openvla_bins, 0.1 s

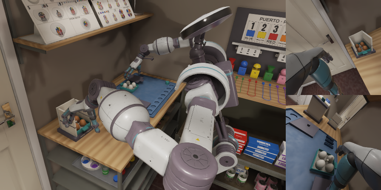R -89 -173 1900, -22 80 56, -65 31 -69, 119, tips 21 -25 146, 30 141 147, 6 142 148. L -273 140 966, -7 86 51, 96 20 -22, 119, tips 22 14 152, 30 -130 154, 6 -130 154. Base. Camera 931, 5 -86 -51

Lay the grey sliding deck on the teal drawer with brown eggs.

130 122 143 130 118 123 255 128 128 128 128 128 128 128 128 128 128 128 128 128 128 128 255 128 128 128 128 128 128 128 128 128 128 128 128
